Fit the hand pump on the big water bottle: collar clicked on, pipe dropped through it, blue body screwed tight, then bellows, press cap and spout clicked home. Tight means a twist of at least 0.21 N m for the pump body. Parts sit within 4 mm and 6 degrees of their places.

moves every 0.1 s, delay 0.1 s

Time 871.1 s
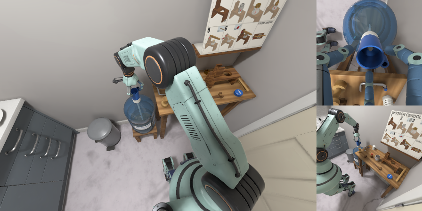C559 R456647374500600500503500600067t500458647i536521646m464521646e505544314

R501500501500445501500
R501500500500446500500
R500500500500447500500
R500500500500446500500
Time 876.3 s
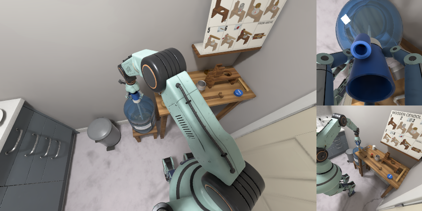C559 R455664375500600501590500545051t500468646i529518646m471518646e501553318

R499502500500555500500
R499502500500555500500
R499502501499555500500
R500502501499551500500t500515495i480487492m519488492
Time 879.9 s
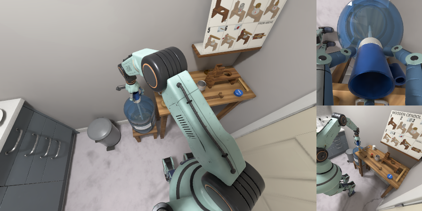C559 R456663374500600501519499598055t500467646i532518647m469518647e502552317

Rt500508497i485491495m514492495
Rt500516494i475486489m524486490
Rt500517494i474486488m525486489
hold
R500499499500502500500t500515494i474487489
R500501500500514500500
R500502500500527500500
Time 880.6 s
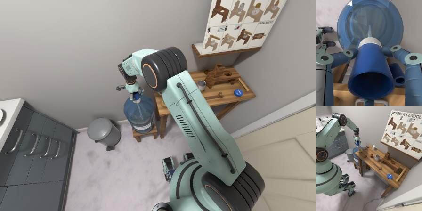C559 R456663374500600501528499596051t500469645i531517646m470517646e502552317

R500502500500533500500
R500502500500532500500
R500502500500526500500
R500502500500519500500
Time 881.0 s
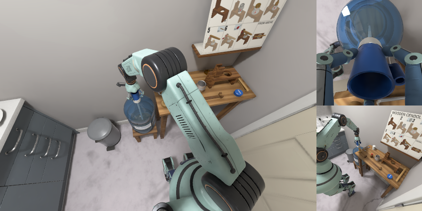C559 R456663374500600501563500577051t500469645i531517646m471516645e502552317

R500502500500516500500
R500502500500515499500
R500502500500515499500
R500502500500515500500
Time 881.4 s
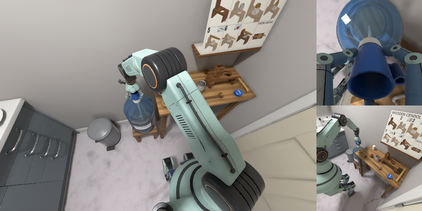C559 R455663375500600501580499560051t500468645i531517646m471516645e501553318

R500502500500515500500
R500502500500516500500i473488489
R500502500500515500500
R500502500500515500500
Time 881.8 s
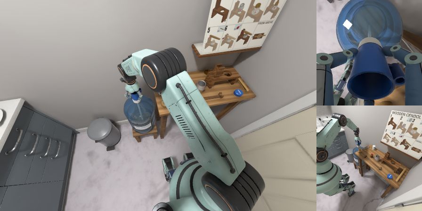C559 R455663375500600501592500540051t500468645i531517646m471516645e501553318

R500502500500515500500
R500502500500516500500
R500502500500516500500
R500502501500515500500i472490489
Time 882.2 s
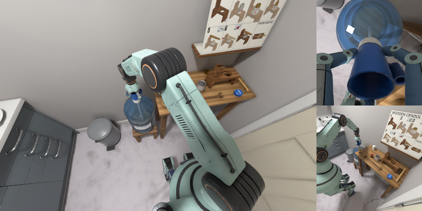C559 R455663375500600501598500518051t500468645i532516646m471517645e501553318

R500502501500511499500
R500500500500498500500
hold
hold
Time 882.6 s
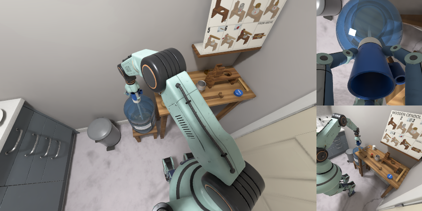C559 R455663375500600501599500513051t500468645i531517646m471516645e501553317

hold
hold
R500500500500502500500
R500500500500504500500
R500500500500504500500
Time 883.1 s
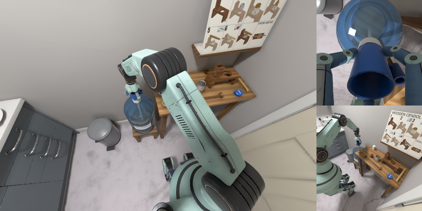C559 R455663375500600501599500511051t500468645i531517646m471517645e501553317

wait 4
R500501500
hold
Ri471491489m522485490
hold
hold
Rt500508498i485495496m512492496
Rt500501500i500499500m501500500
Rt500498500i502501500m498501500
Rt500496500i503502500m497502500
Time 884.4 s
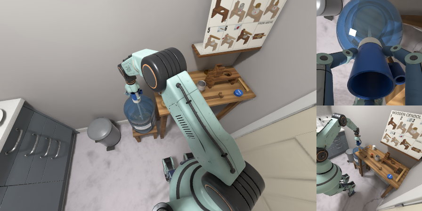C559 R455663375500600501600500509054t500467645i533517646m470518646e501553318

Rt500493500i504504500m494503500
Rt500492501i504504500m494503501
Ri502502500
R500500500
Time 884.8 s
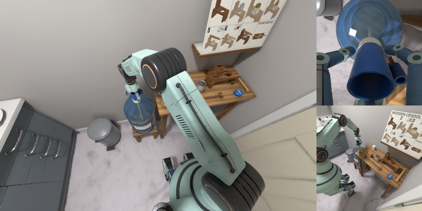C559 R455663375500600501600500508068t500458646i537521646m464521646e501553318

R500497500
R500491500
R500481500
R500471500
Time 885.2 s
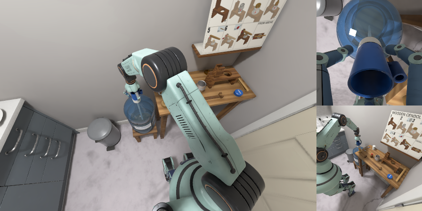C559 R455661375500600501600500508069t500458646i537521646m463522647e502550317

R502466502501498500500
R507465505502494501500
R517471510506487504500t500503500i496498500m504497499
R527480516512480507500t500510499i487493498m513492497
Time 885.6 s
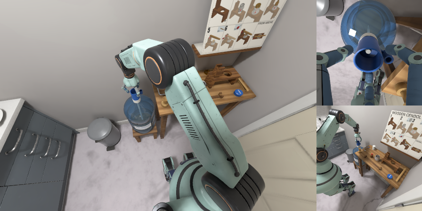C559 R458646376498600504599502515069t500458646i537521646m464521647e508540313

R534487520518476507500t500505499i494497499m506496499
R537493521522475506500t500497501i503502501m496502501
R540496523522474502500m493504502
R544496526520473496500t500496501
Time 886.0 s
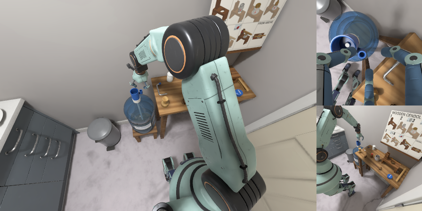C559 R472641386483595528587501550060t500461646i533519646m468518646e520528309

R547497529517471490500
R549498531512470484500
R547499531505470482500
R544500531498471481500
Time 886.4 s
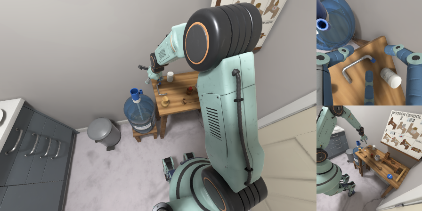C559 R493640399483590540556475579066t500459647i536520647m465520647e528528312

R539500529492474482500
R533500525487477485500
R529500521484480488500
R526501519484481491500
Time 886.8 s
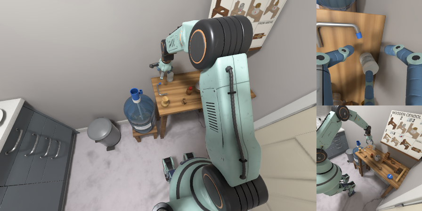C559 R509640410494597522515479597066t500459647i536520647m465520647e532540323

R523503517486482494500
R522505515489484496500
R517507510493488498500
R511508506496492499500
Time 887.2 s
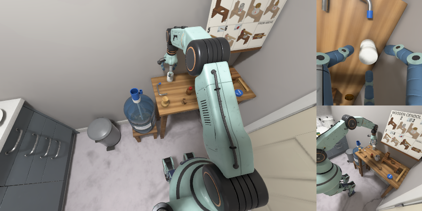C559 R520641417499600502489498599066t500459647i536520647m465520647e535557333

R504506503499496499500
R501503501
R500500500
R500499500500500500500
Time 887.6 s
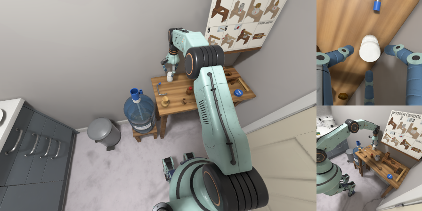C559 R522644418500600500484500599066t500459647i536520647m465520647e535559334

R500500500
hold
R500501500
R500503500
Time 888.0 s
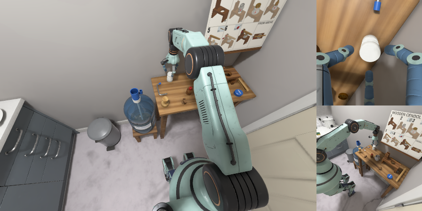C559 R522644418500600500484500599066t500459647i536520647m465520647e535560334

R500505499
R500506499
R500506500
R500506500
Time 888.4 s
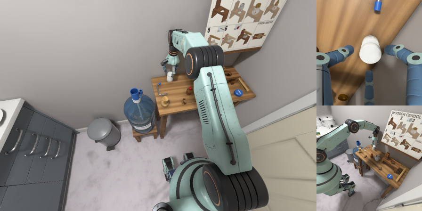C559 R522646417500600500484500599066t500459647i536520647m465520647e535560335

R500506500
R500506500
R500506499
R500506500
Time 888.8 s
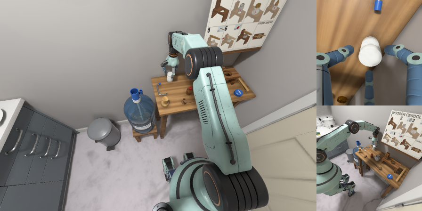C559 R522648417500600500484500599066t500459647i536520647m465520647e535561335

R500506500
R500506500
hold
R500501500
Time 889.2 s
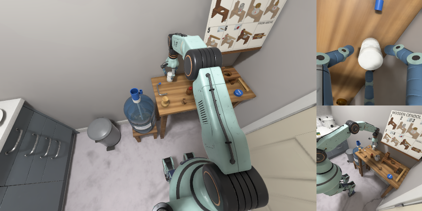C559 R522651417500600500484500599066t500459647i536520647m465520647e535562335

Rt500507500i494497500m506496500
Rt500512500i489494500m511494500
Rt500512500i489494500m511494500
Rt500505500i496497500m504498500
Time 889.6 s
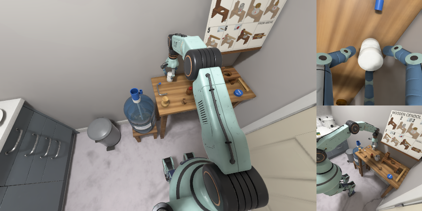C559 R522651417500600500484500599049t500468647i529517647m472516647e535562335

Rt500505498i492496497m508496497
Rt500513495i482490492m518490492
Rt500521491i473485486m527485486
hold
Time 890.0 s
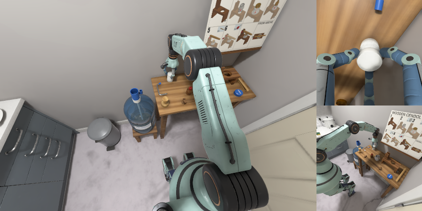C559 R522651417500600500484500599043t500471646i526515646m475514646e535562335

hold
hold
R499494500
R499488499501500500500
R496479498503498500500
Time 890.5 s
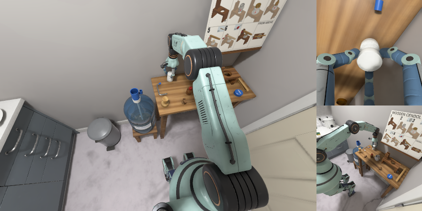C559 R522648417500600501484499599042t500471646i526515646m475514646e535560335

R492474495506496501500
R487474491510495502500
R484479488514495502500
R480483485516494503500
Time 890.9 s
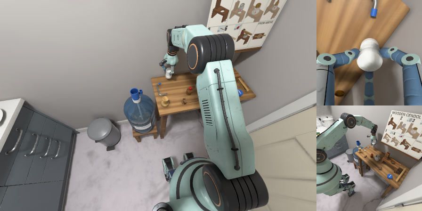C559 R516638414498599515477484596042t500471646i526515646m475514646e534543326

R477487482517493504500
R471488478517491504500
R465488474515489503500
R458488471511486502500
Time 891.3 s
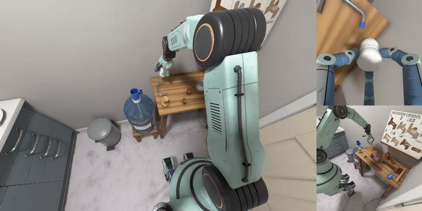C559 R501631404487591540464458583042t500471646i526515646m475514646e532527312

R453490469506485500500
R452492469500485499500
R451494469496484497500
R454496472491485494500
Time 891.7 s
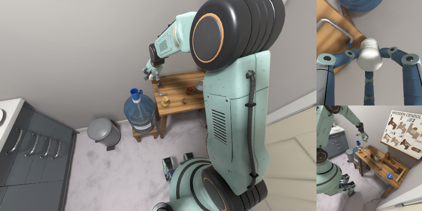C559 R482628392481591538447459574042t500471646i526515646m475514646e526522304

R457497475486486491500
R460499477482487489500
R463500479481489488500
R467503481484490489500
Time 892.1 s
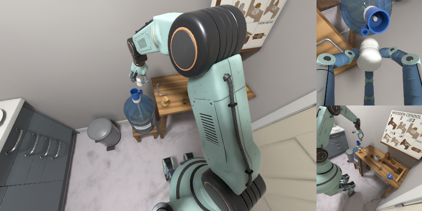C559 R463628379494599509427489568042t500471646i526515646m475514646e515530308

R472506483488491492500
R483507488493494495500
R491507494497497498500
R497504498
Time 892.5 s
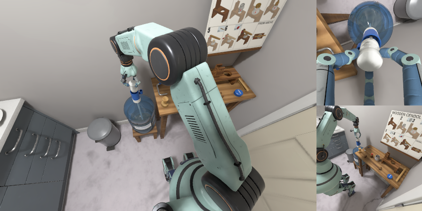C559 R457630375500600500422500562042t500471646i526515646m475514646e507538311

hold
R500500500
hold
Rt500517492i477486488m523488488
R500502500t500514494i481488491m520490491
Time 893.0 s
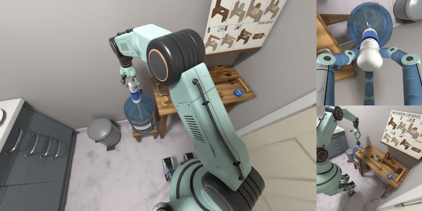C559 R456631375500600500422500562042t500471646i526515646m475514646e507538311

R500505500t500512496i484489493m517491493
R500506500t500511497i485491494m515492494
R500506500t500510497i486492495m513493495
R500505500t500509497i487493495m512494495
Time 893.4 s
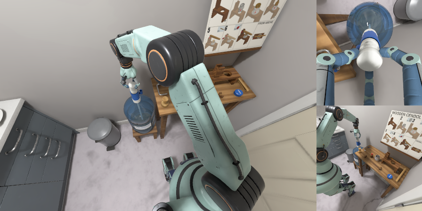C559 R456633375500600500422500562043t500470646i527514646m475514646e507539311

R500505500i488494496m511495496
R500506500t500508497i489494496
R500506500m510495496
R500506500
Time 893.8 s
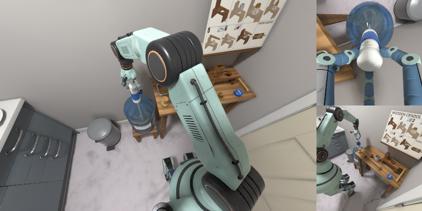C559 R456636375500600500422500562044t500470646i527515646m475515646e506540312

R500506500
R501506500i490494496
R501505500
R500505500
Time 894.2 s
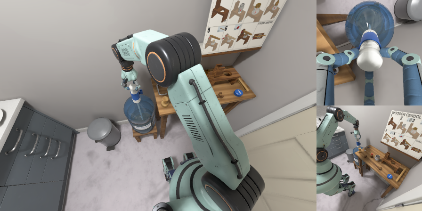C559 R456638375500600500422500562044t500471646i527515646m475515646e506541312

R500506500
R500506500
R500506500
R500506500
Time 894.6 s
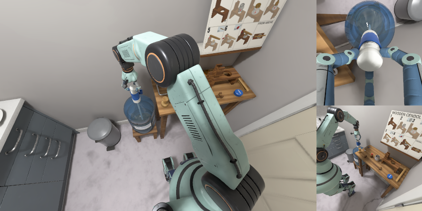C559 R456641375500600500422500562044t500471646i527515646m475515646e506542313

R500506500
R500505500
R500505500
R500505500
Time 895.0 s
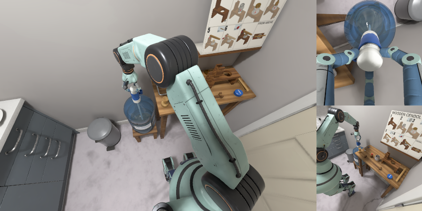C559 R456643375500600500422500562044t500471646i527515646m475515646e505543313

R500506500
R500506500
R500505500
hold
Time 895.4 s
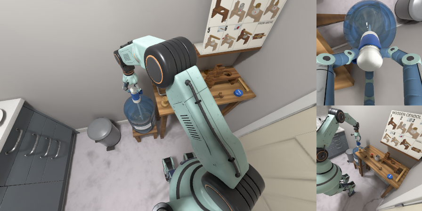C559 R456646375500600500422500562044t500471646i527515646m475515646e505544314

R501501499
Rt500507498m509495497
Rm509494497
R500501500t500505499i492496498m507496498
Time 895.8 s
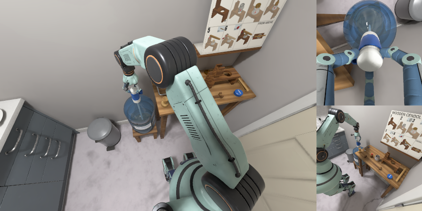C559 R456646375500600500422500562044t500471646i527515646m475515646e505544314

Rt500502499i497499499m502499499
Rt500499500i501500500m499501500
Rt500497500i503501500m498502500
Rt500495500i504502500m496502500
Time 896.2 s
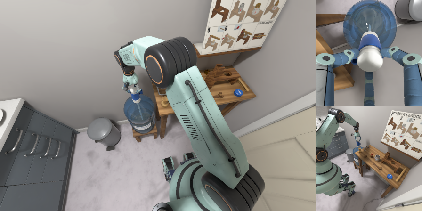C559 R456646375500600500422500562048t500469646i528516646m473516646e505544314

Rt500486500i512507500m487507500
Ri510506500m489506500
hold
Ri502501500
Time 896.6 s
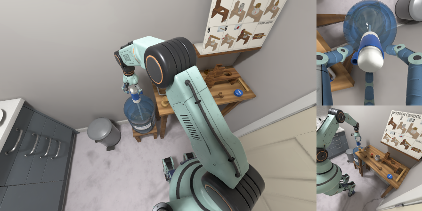C559 R456646375500600500422500562072t500456646i539522646m462522646e505544314

hold
R500501500
R500509500
R500518499
R500526499
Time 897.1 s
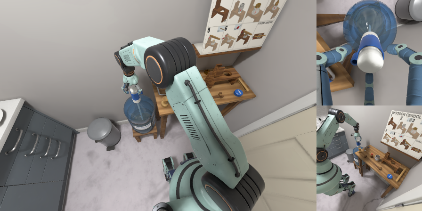C559 R456649375500600500422500562074t500455646i539522646m461523646e504546315

R500530500
R500529500
R500525500
R500519500
